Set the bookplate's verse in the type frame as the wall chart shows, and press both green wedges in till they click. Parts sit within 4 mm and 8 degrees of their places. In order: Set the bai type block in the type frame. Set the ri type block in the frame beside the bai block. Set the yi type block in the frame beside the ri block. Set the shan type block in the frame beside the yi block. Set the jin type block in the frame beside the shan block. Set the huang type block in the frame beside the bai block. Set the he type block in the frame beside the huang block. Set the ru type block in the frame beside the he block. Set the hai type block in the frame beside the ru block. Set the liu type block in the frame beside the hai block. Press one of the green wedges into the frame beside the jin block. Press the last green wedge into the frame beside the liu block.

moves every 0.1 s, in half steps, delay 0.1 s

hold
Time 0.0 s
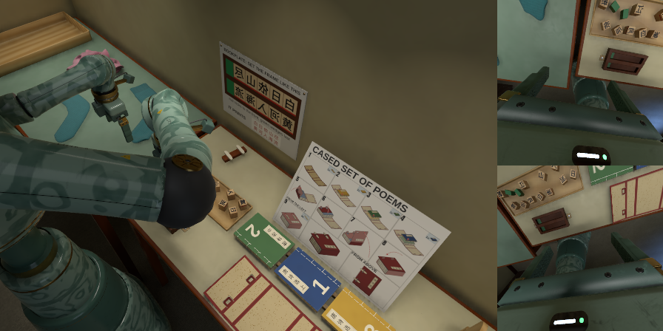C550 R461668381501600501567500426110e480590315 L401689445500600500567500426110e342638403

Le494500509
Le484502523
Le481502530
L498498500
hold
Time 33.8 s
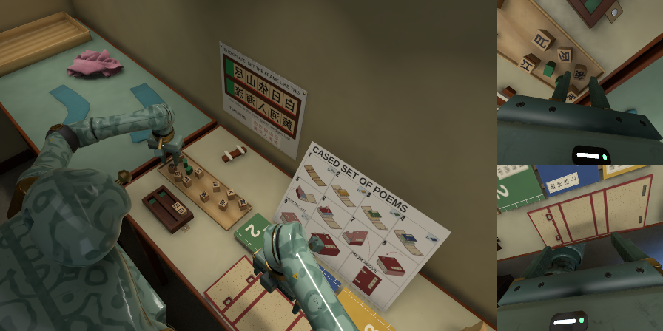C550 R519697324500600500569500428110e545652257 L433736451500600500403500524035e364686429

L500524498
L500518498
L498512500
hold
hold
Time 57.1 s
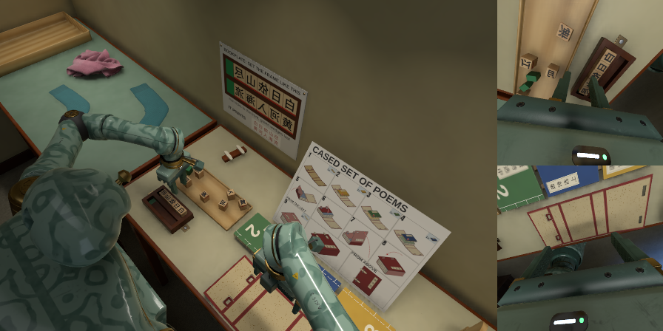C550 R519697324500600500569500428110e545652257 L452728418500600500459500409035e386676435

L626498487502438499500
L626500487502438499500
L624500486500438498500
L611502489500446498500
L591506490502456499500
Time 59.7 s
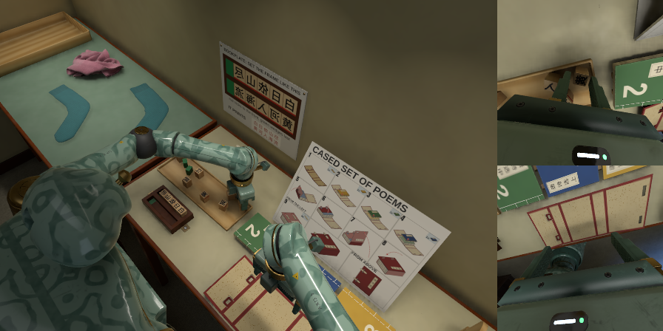C550 R519697324500600500569500428110e545652257 L497741412500600500534500406023e425680422

hold
hold
hold
L500488500
L498474500
L498456500
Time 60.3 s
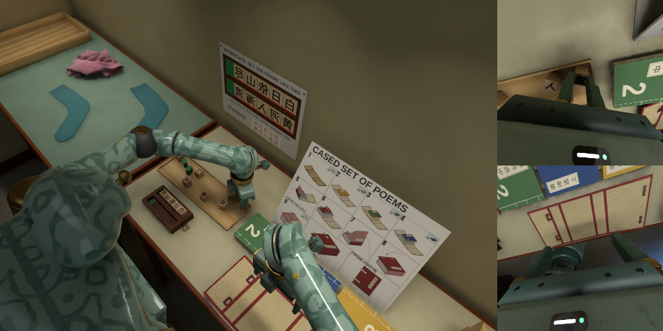C550 R519697324500600500569500428110e545652257 L497738412500600500534500406023e425679423

L496446499500502500500
L485446494500508500500
L465454490500518500500
L436468483500536502500
L409480475498550501500
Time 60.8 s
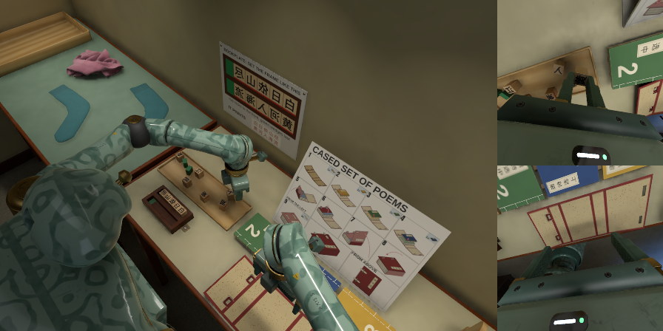C550 R519697324500600500569500428110e545652257 L490726410500600501520501402023e419672427

L386488467498564501500
L369494461498574501500
L360500459500578502500e392516522
L361502461500576502500e392518514
L379504465499568504500
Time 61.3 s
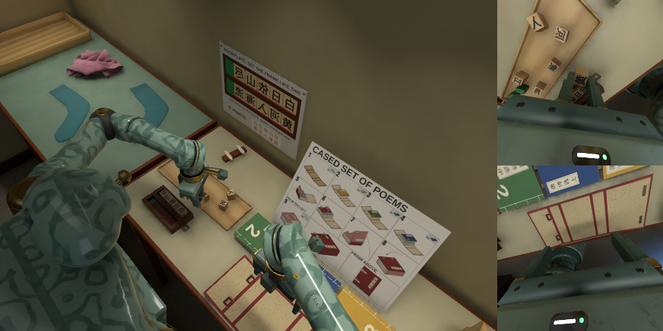C550 R519697324499600500569500428110e545652257 L456725401501600501456501410023e392674435

L400508470497558503500
L431514480498540501500
L458520488500524502500
L481528493
L495532497
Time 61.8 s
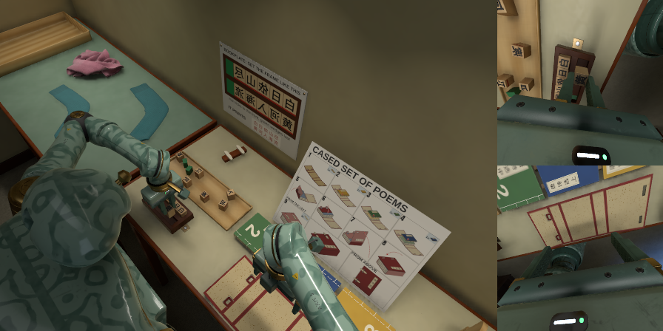C550 R519697324500600500569500428110e545652257 L440729397500600500430500429023e378678434

L498526500
L498516500
hold
L500502498
hold
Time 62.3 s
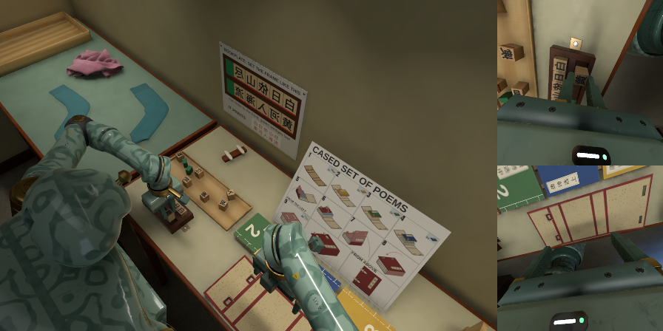C550 R519697324500600500569500428110e545652257 L440733397500600500430500429023e378680434

hold
L502502499
L505506495500502500500
L503514495
L501520496
L501518496
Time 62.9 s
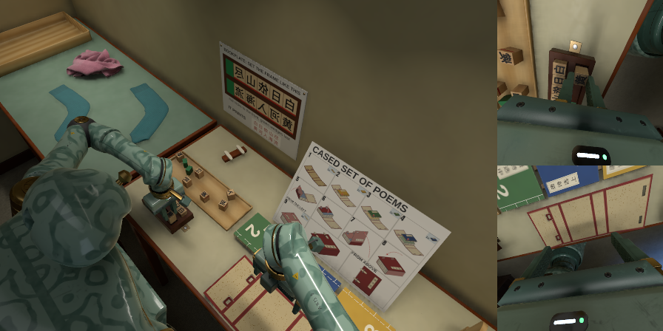C550 R519697324500600500569500428110e545652257 L441736396499600500429500429023e379683433

L503514497500500498500
L503508497
L500506498
L500502498
hold
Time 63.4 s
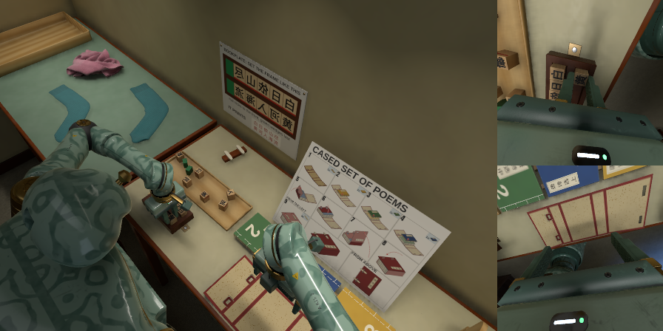C550 R519697324500600500569500428110e545652257 L441739396500600500429500429023e379684433

hold
L500498498500500500510
L500498498500500500506
hold
L500500500
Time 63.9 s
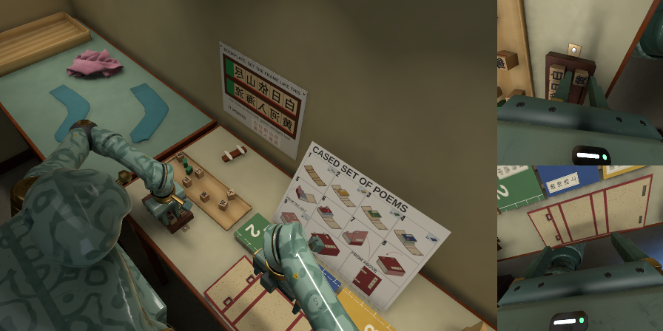C550 R519697324500600500569500428110e545652257 L441739395500600500429500429029e380684433

L500488500
L500464500
L504452501500494500506
L511456505500484500500
L526470510500466500500
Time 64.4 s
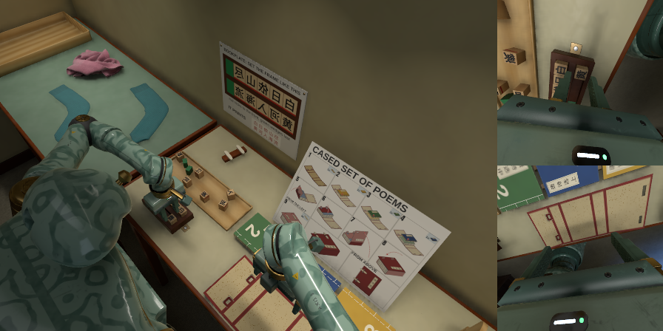C550 R519697324500600500569500428110e545652257 L442731396500600500433500426035e381679434

L541480518500444500500
L556488523500424500500
L567494528500410500500e551488500
L573498529500402500500e556490497
L575498530502398500500e559486495
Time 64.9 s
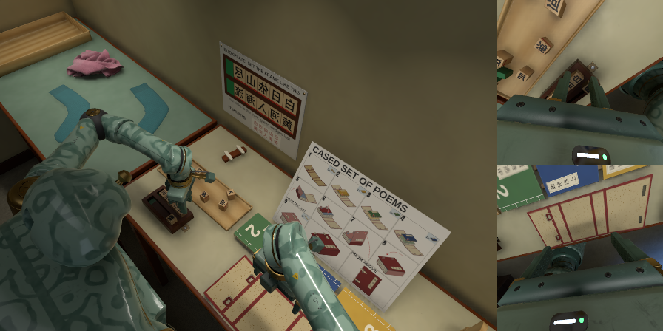C550 R519697324500600500569500428110e545652257 L458728402500600500498500400035e393674435

L575500530502398500500
L577500530502398499500
L569502529502406499500
L560504524500418498500
L545508519500438498500
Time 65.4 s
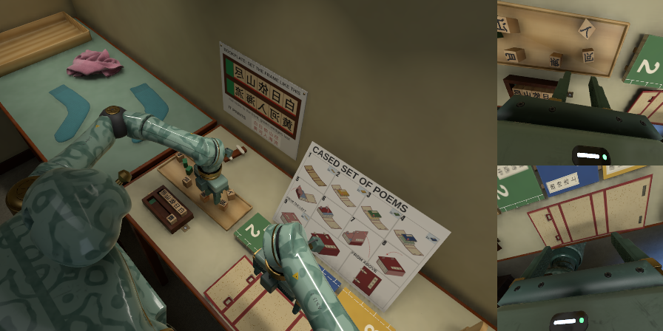C550 R519697324500600500569500428110e545652257 L477728409499600500576500435035e408669432

L528514513500462498500
L513520507500480498500
L504524501
L500522498
L499516498
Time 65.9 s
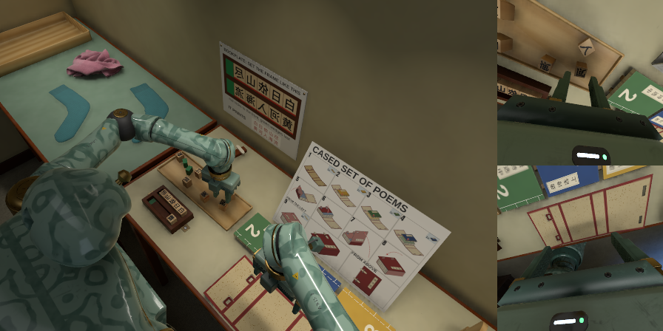C550 R519697324500600500569500428110e545652257 L481733411500600500587500451035e412672431

L498508500
hold
L500500500
hold
hold
L499508498
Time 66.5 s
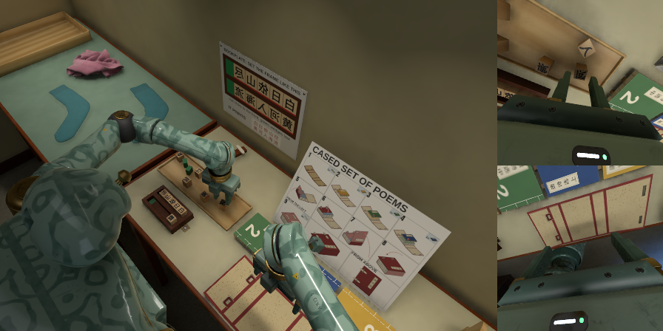C550 R519697324500600500569500428110e545652257 L481735411500600500587500451035e411672431

L499516498
L500522498
L500524498
L498520500500498500500
L498512500
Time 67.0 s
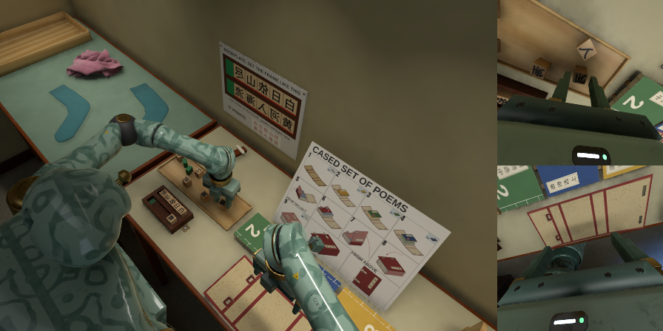C550 R519697324500600500569500428110e545652257 L481740411500600500587500451035e412676430

hold
L500500500
L500498500502500500479
hold
hold
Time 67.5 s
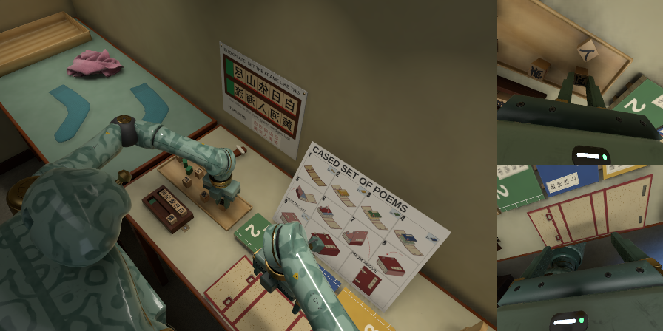C550 R519697324500600500569500428110e545652257 L481741411500600500587500451023e412676430

hold
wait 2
L498488500
L498474500
L500456500
L498446500498502500500
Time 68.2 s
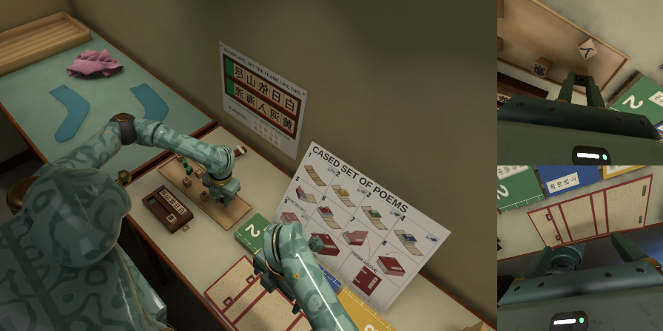C550 R519697324500600500569500428110e545652257 L481736411500600500587500451023e412673430

L490446498498512500500
L479456493500524500500
L460468488500546500500
L442480486500566500500e452506513
L426490483500584502500e441516513
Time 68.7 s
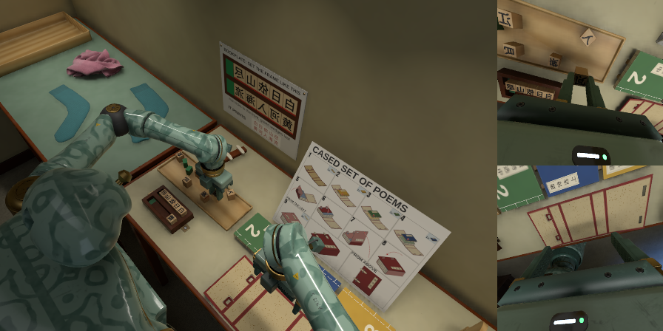C550 R519697324500600500569500428110e545652257 L473725409501600500567500426023e404668433

L416496480500594502500e432518511
L412498479500600502500e426516509
L410498479500602502500e425518505
L411500477498602501500
L413502478498600501500
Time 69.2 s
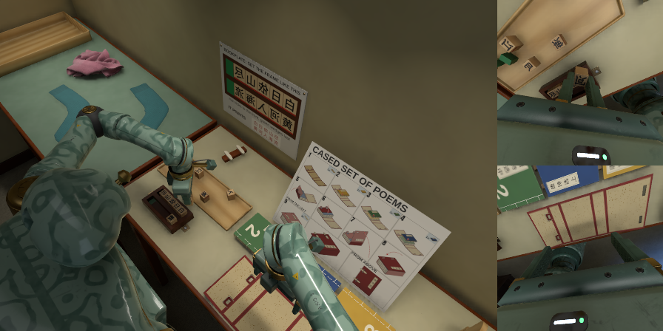C550 R519697324500600500569500428110e545652257 L450725404501600500483500402023e385673435

L423506480500590502500
L436510485500574502500
L457514490500550500500
L475520494500528500500
L489528495500514500500
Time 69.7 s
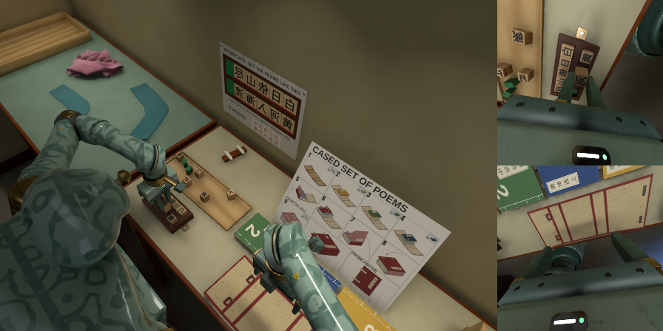C550 R519697324500600500569500428110e545652257 L436728401500600500431500427023e371676434

L496532499
L498526500500500500500
L498516500
L500506498
hold
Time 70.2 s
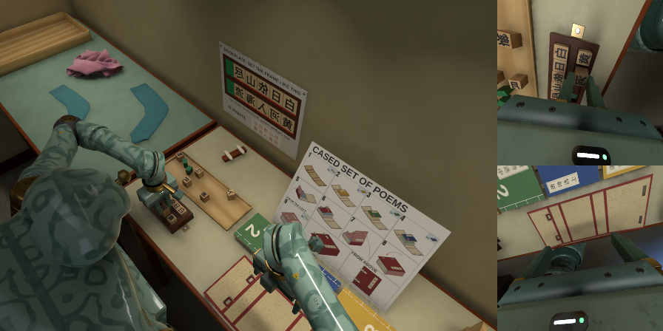C550 R519697324500600500569500428110e545652257 L435734401500600500430500429023e370680433

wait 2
L502502499
L505508497
L505516495
L503520497
L503518497
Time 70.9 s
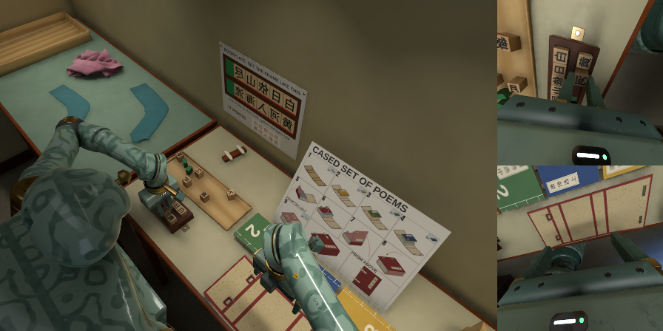C550 R519697324500600500569500428110e545652257 L436736400500600500430500429023e372682433

L503514497
L503508497
L500504498
hold
hold
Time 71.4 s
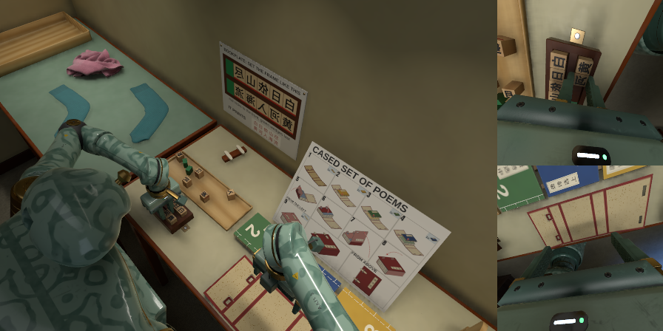C550 R519697324500600500569500428110e545652257 L437739400500600500430500429023e372683432

hold
L500500500500500500510
L500500500500500500506
hold
hold
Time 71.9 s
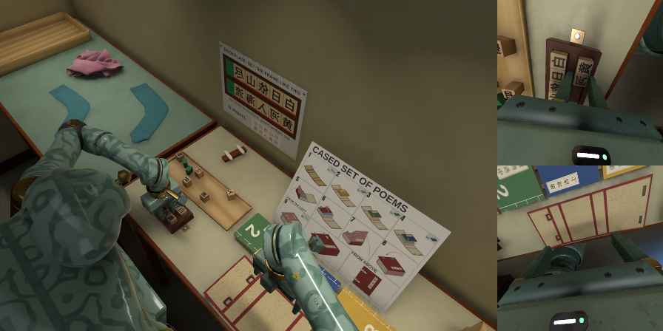C550 R519697324500600500569500428110e545652257 L437739400500600500430500429029e372683432

L500486498
L500462498
L507450504500502500506
L518456510500506500500
L541470518500512500500
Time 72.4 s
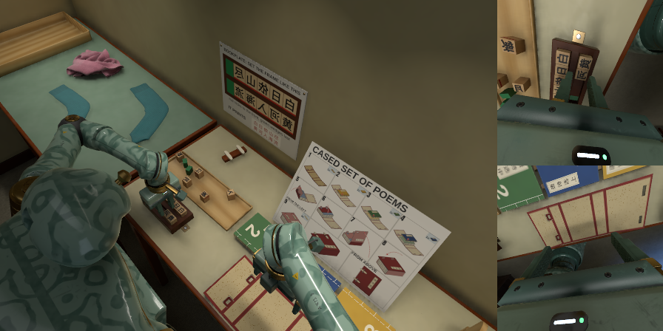C550 R519697324500600500569500428110e545652257 L439731400500600500428500430035e375679434

L565480530500518500500
L589488541500526500500
L607494550500532500500e587518496
L617498554500534500500
L621500555500534498500
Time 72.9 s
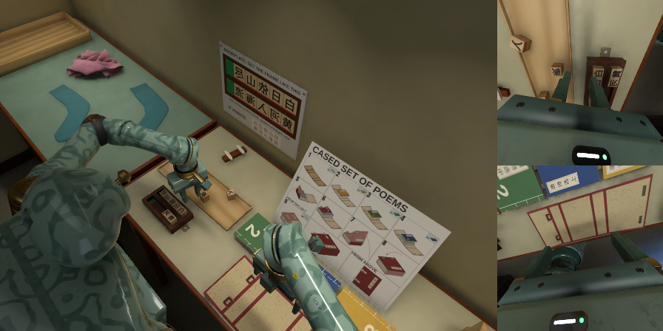C550 R519697324500600500569500428110e545652257 L463728411499600499414499450035e395681433

L613502553501532496500
L596506545503528497500
L572510533502522499500
L544514521502514499500
L522520511500508498500
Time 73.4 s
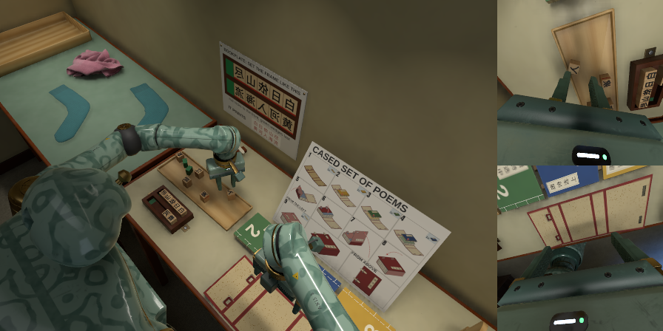C550 R519697324500600500569500428110e545652257 L486730421499600499404499470035e415683427

L507524506
L501522502
L500516500
L500510498
L499504498
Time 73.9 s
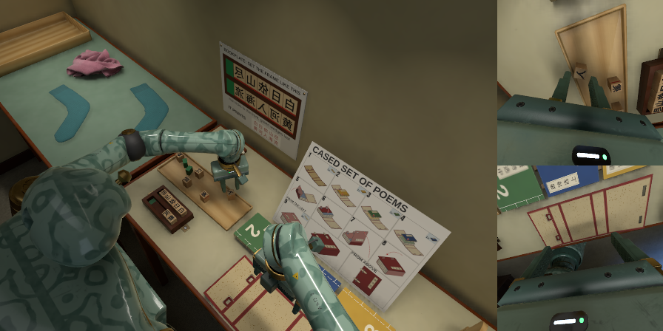C550 R519697324500600500569500428110e545652257 L487735422500600499404499472035e415687426

hold
hold
hold
L500506500
L500514502
L498522501
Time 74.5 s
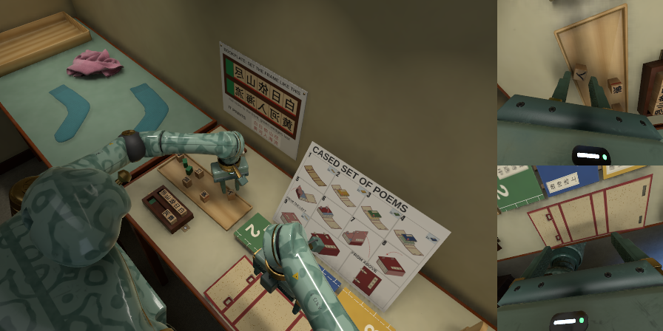C550 R519697324500600500569500428110e545652257 L487736422500600500404500472035e415688425

L498524500
L499518498
L500510498
hold
hold
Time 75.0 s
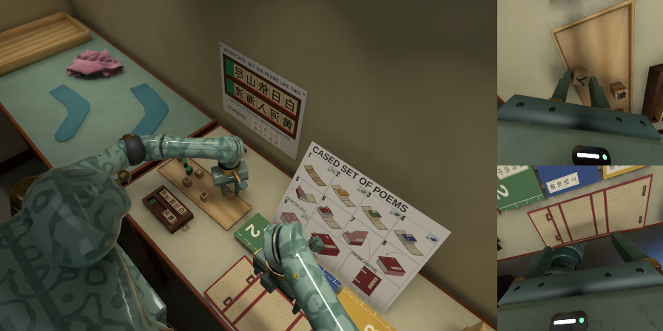C550 R519697324500600500569500428110e545652257 L487741422500600499404500472035e415690424

L498500500502500500479
hold
L500498500
hold
hold
hold
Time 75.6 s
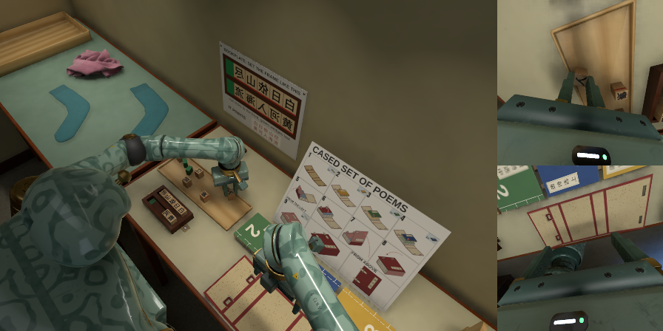C550 R519697324500600500569500428110e545652257 L487741422499600500404500472023e415690424

L498488500
L498474500
L500456500
L499446498
L483448494498496500500
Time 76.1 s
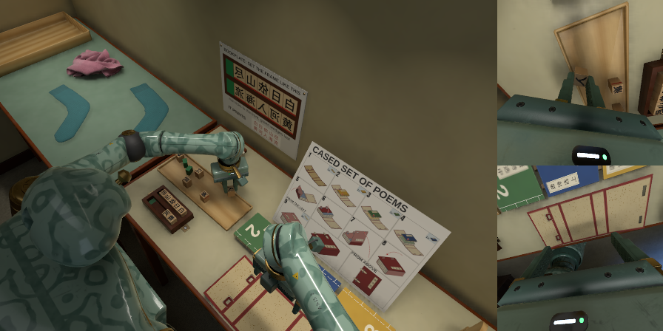C550 R519697324500600500569500428110e545652257 L487733422500600500404500472023e415685426

L465456490498492500500
L439466481500484500500e447484525
L412478471500476500500
L387488463500470502500
L372494460498468501500
